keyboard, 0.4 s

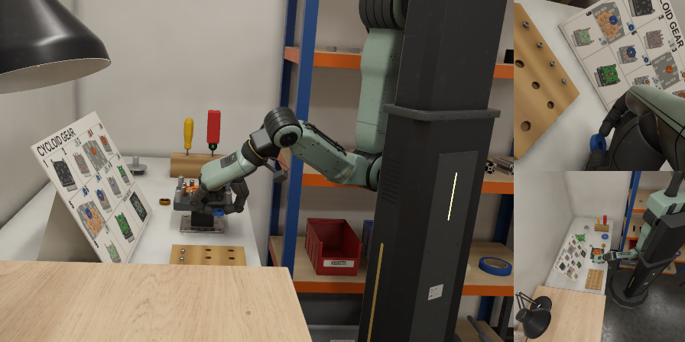R -64 414 1147, -7 93 37, -99 0 -17, 12, tips 22 34 129, 23 77 131, 8 53 80, -13 50 72. Base. Camera 487, 2 26 97, 100 -7 0

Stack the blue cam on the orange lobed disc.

> a2 r36 w5 q16 x12 middle 0 0 -1 ring 0 0 -1
